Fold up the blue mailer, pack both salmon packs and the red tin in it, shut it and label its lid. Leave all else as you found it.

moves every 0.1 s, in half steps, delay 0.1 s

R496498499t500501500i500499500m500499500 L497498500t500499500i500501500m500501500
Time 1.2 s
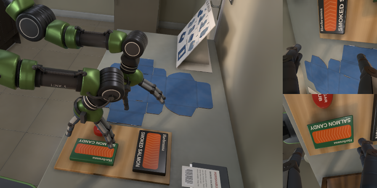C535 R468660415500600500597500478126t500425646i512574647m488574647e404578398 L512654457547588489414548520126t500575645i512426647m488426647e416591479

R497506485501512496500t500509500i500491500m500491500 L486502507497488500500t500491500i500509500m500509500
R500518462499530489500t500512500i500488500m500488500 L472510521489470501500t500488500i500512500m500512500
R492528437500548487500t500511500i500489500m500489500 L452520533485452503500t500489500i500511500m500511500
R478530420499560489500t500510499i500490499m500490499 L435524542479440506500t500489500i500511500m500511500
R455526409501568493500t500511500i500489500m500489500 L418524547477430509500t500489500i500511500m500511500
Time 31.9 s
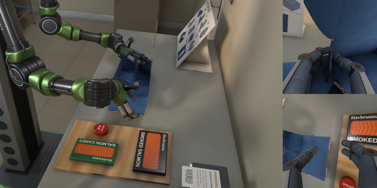C535 R504658453553579532513530406053t500464645i512535647m488535646e406634468 L516671563587519454459477412000t500508644i512495646m488493646e394637590

R506566483 L496514513481500492500
R501560496 L495514511485500492500
R498538502
hold
hold
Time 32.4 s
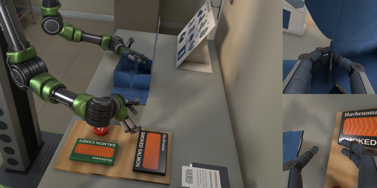C535 R505669449554577534514531406053t500464645i512535647m488535646e408633465 L516671564587515453459468415000t500508644i512495647m488493646e396637590

L494512503499500492500
hold
hold
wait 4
R494496517500502498500 L494514503495500493500
R490494530 L494514503493500493500
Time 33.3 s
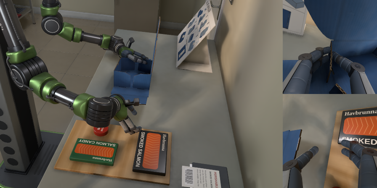C535 R505669449554577534514531406053t500464645i512535647m488535646e408633465 L516671564587515453459468415000t500508644i512495647m488493646e396637590

R488488534
R493478527 L494514501499500492500
R497466523500500498500 L494512499503500492500
R501458524t500497500 L494512497507500491500
R502452534t500496500 L493510495515500490500
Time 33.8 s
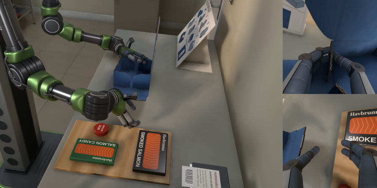C535 R503665454555576533514531406051t500467645i512535647m488535646e405634468 L516671564587515453459468415000t500508644i512495647m488493646e396637590

R502452544498500502500t500495500 L493508491525500489500
R503458554499500506500 L494506485531500490500
R504468562501500510500 L494506481535500490500
R504478564501500510500 L493506479539500489500
R504484568501500512500 L493506479537500489500
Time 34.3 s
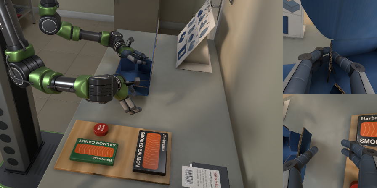C535 R504656464552578533513532406055t500463645i512535647m488535646e404635471 L516671562587522456458485410000t500508644i512494647m488494646e393637590

R506480582502500514500 L494506483527500491500
R508476596502500516500t500499501 L493508489515500492500
R509480606502500516500
R507490606502500516500
R506498596502500514500t500501500
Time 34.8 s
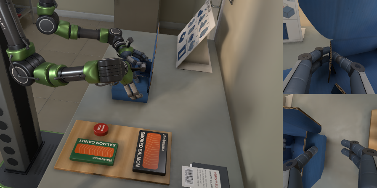C535 R506653482544583534509534406055t500462646i512535647m488535646e405635474 L515670560587527459458499409000t500508644i512494647m488494646e391636590

R504506582501500512500
R505520574501500508500
R505534568
R504552560504498501500
R502564548506498499500t500496500
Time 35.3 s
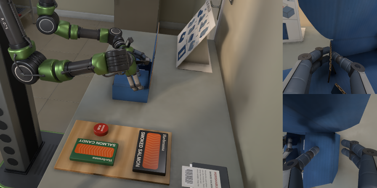C535 R507656498538586534506535406052t500466645i512535647m488535646e405635478 L515670560587527459457499410000t500508644i512494647m488494646e391636590

R504564534500500500500
R505556522492504501500 Li500523486m500521489
R503546508484506500500t500498500
R496544502480508501500
R496532499482506500500t500505500i500495500m500496500
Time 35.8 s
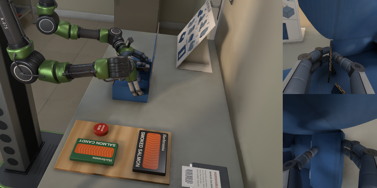C535 R508668504538587531505531405057t500462645i512537647m488537646e403635479 L515670560587527459457499410000t500508644i512494647m488494646e391636590

Rt500507499m500495499
R498506498496502500500
Rt500506499i500495499m500495499
Rm500496500
hold
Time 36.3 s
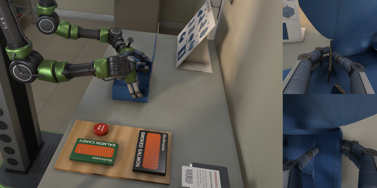C535 R508671504538589524503525403052t500465645i512534646m488534646e401636480 L515670560587527459457499410000t500508644i512494646m488494646e391636590

Rt500504500i500497500m500497500
Rt500502500i500498500m500498500
R498502500492504499500t500504500i500496500m500496500
R496506502478510499500
R496510502466516498500t500505500i500495500
R498512502460518499500m500495500
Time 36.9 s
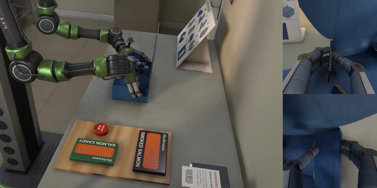C535 R508672504539590520501521402049t500467645i512533646m488533646e400636481 L515670560587527459457499410000t500508644i512494646m488494646e391636590

R502512500457520497500t500504499i500494499m500495499
R504510500455520498500t500504499i500494499m500494499
R504510500455520498500t500505499i500494499
R502510500457520497500t500505500m500495500
R502508500468516498500t500505500i500495500m500495500
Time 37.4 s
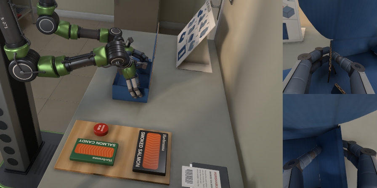C535 R508674503540591487487491401040t500472644i512528646m488529646e399636483 L515670560587527459457499409000t500508644i512494646m488494646e391636590

R502504500480510499500t500506499i500493499m500494499
Rt500506499i500492499m500492499
Rt500507499i500491498m500491499
Rt500507499i500491498m500491499
Rt500507499i500490498m500490498
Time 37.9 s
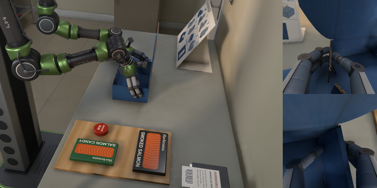C535 R508675502539587470480476405031t500477644i512525646m488525646e400636484 L515670560587527459457499410000t500508644i512494646m488494646e391636590

Rt500508498i500488497m500489497
Rt500508498i500487497m500488497
Rt500508497i500488497
Rt500504499i500490498m500490498
Rt500500501i500494499m500494499
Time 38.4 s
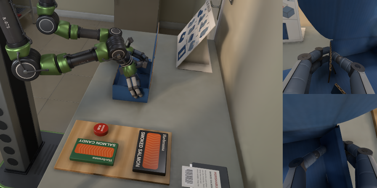C535 R509675502539587470480476405022t500483643i512522646m488522646e400636484 L515670560587527459457500410000t500508644i512494646m488494646e391636590

R499498504t500501500i500490497m500490497
R498498500t500508497i500484495m500484495
R498498496t500510496
R498496496504500500500t500512495i500482494m500482494
R496494497506498497500t500513495
R495494495512494497500t500514495i500483494m500483494
R495494493515492494500m500483494
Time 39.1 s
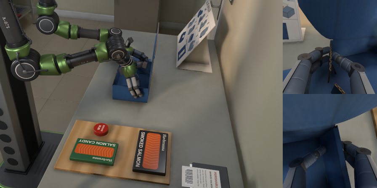C535 R508675501540587471480478405019t500483643i512519646m488520646e399636484 L515670560587527459458500409000t500508644i512494646m488494646e390636590

R495494493521488491500t500515494i500483494
R495492491525488491500t500518493i500483494m500483494
R495492491525486491500t500519492i500483494m500483494
R495494491525486491500t500521491i500483493
R495494493525486493500
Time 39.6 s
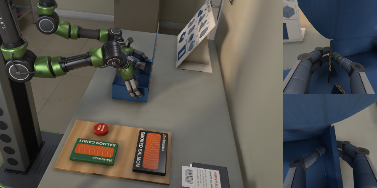C535 R508674500546588487487492401016t500483644i512516645m488516645e395636482 L515670560587527459457499410000t500508644i512494646m488494646e391636590

R497496494524486495500t500522490i500483493m500484494
R498496496522488497500t500522490i500483493m500483494
R498498498520490498500t500521490i500483493m500483494
R496496500514492498500t500518491i500482492m500483493
Rt500518490i500481492m500482493 Li500524486m500520490
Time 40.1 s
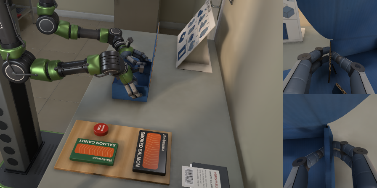C535 R507673499549587506496509400004t500490642i512511644m488512644e394637481 L515670560587527459457499410000t500508644i512493646m488494646e391636590

Rt500519490
hold
hold
R505502507492506469500t500517491i500484493m500485494
R509504509482512440500t500513494i500488495m500488496
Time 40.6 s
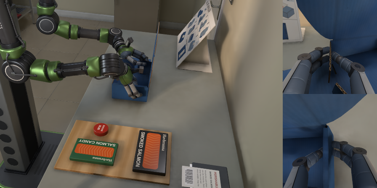C535 R507673499550586509498512401004t500490643i512511644m488511644e394637481 L515670560587527459457499410000t500508644i512493647m488494646e391636590

R509506509477514426500t500510495i500490496m500491497
R507504505478512434500t500508497i500491497m500493498
R504504503486508455500t500506498i500493497m500494499 L498512496
R502508502493506475500t500505498i500493497
R502514500t500504498i500494497
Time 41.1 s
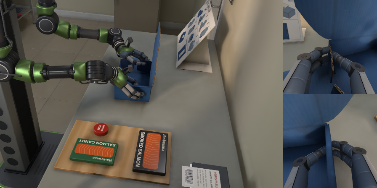C535 R510674500580560494492501400005t500490643i512511645m488512645e378636481 L515670561587527459458500409000t500508644i512493647m488494646e390636590

R500522500t500503499m500494498
R500530502t500505499i500493497m500493498
R500540502t500505499i500494498m500494498
R500542502t500507498i500495499m500495499
hold
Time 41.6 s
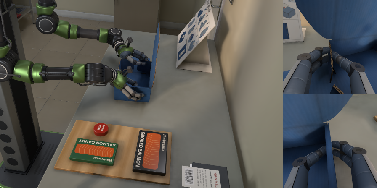C535 R510675500581559493491501400005t500489644i512511645m488512645e378636481 L515670561587527459458500409000t500508644i512493646m488494646e391636590

Rt500506498
Rt500507497m500494498
hold
hold
R502514502499498494500t500503499i500497499m500497499 Lt500486493i500513494m500510496
R500500504500500498500t500500501i500499500m500499500 L499510492502498498500t500499500i500501500m500501500
